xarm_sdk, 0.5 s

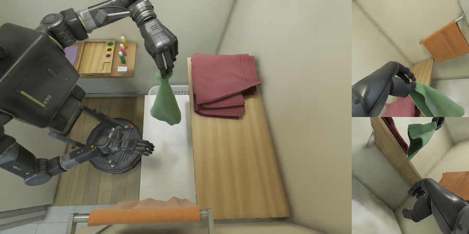R 459 -56 162, 89 4 -45, 43 25 87, 45, tips 15 17 124, 21 77 125, 4 77 125, -13 77 122, -28 79 110. L 497 113 582, 34 -26 -91, -71 56 -43, 0, tips 17 -43 123, 25 -58 126, 5 -46 121, -10 -43 56, -22 -42 51. Base. Camera 617 -182 987, -10 38 -92, 95 31 3
right.set_servo_cartesian([458.6, -55.7, 161.9, 117.3, 12.1, 98.5])
right.set_gripper_position(395)
right.move_thumb(14.9, 17.2, 124.3)
right.move_index(20.8, 76.8, 125.0)
right.move_middle(3.9, 76.9, 125.4)
right.move_ring(-12.8, 77.3, 121.6)
right.move_little(-27.7, 79.3, 109.5)
left.set_servo_cartesian([496.6, 112.7, 582.2, -154.8, 0.3, -128.4])
left.set_gripper_position(0)
left.move_thumb(16.8, -43.0, 122.7)
left.move_index(25.2, -57.6, 125.8)
left.move_middle(4.9, -45.7, 120.8)
left.move_ring(-10.1, -43.4, 55.8)
left.move_little(-21.8, -42.0, 51.2)
base.move(0.0, 0.0, 0.0)

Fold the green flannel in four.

right.set_servo_cartesian([457.1, -56.9, 164.1, 117.9, 8.7, 98.1])
right.set_gripper_position(350)
right.move_thumb(14.9, 19.7, 124.3)
right.move_index(20.8, 77.3, 125.0)
right.move_middle(3.9, 75.1, 125.4)
right.move_ring(-12.8, 73.3, 121.6)
right.move_little(-27.7, 75.3, 109.5)
left.set_servo_cartesian([499.2, 108.0, 574.4, -156.4, -0.6, -125.6])
left.move_thumb(18.5, -63.2, 113.2)
left.move_index(21.2, -42.6, 119.7)
left.move_middle(4.9, -43.6, 119.6)
left.move_ring(-10.3, -43.7, 55.6)
left.move_little(-21.4, -41.8, 51.5)
